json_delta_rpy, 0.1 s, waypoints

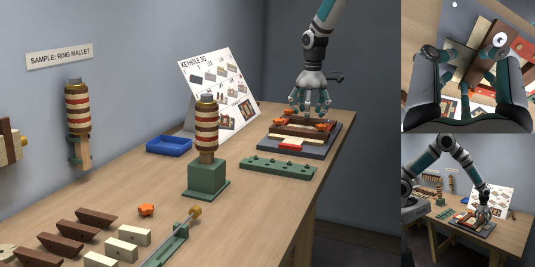R 463 -337 911, 1 0 -100, 50 87 0, 73, tips 0 -45 147, 43 -14 146, 26 36 147, -33 28 145, -43 -14 147. Base. Camera 181 1109 1309, 42 -85 -32, -90 -44 -1

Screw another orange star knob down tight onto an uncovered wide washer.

{"arm": {"position": {"x": 18.3, "y": 27.4, "z": -1.9}, "rotation": {"roll": 0.0, "pitch": 0.5, "yaw": 0.8}, "grip": 0.45, "thumb": {"thumb_x": 0.0, "thumb_y": -0.1, "thumb_z": 0.0}, "index": {"index_x": 0.3, "index_y": -0.8, "index_z": 0.7}, "middle": {"middle_x": 0.1, "middle_y": 0.3, "middle_z": 0.1}, "ring": {"ring_x": 9.6, "ring_y": 7.3, "ring_z": 0.4}, "little": {"little_x": -0.3, "little_y": 0.0, "little_z": 0.1}}, "base": {"forward": -0.2, "left": 0.9, "turn_left": 0.0}}
